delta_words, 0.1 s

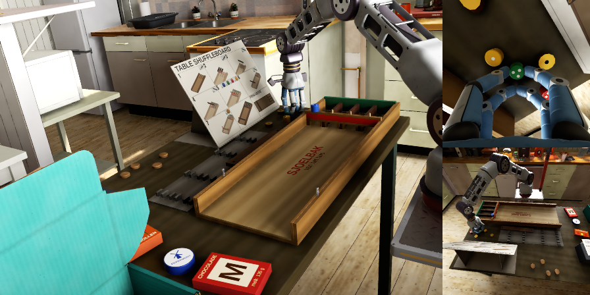R 204 521 1489, 0 100 0, -24 0 97, 20, tips 19 -16 146, 18 20 147, -18 7 142, -18 -7 142. Base. Camera 543, -5 39 92, 99 12 0

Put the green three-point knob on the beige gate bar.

R up 14 close 15t500514494i500478491m500493497r500507497 B500500500
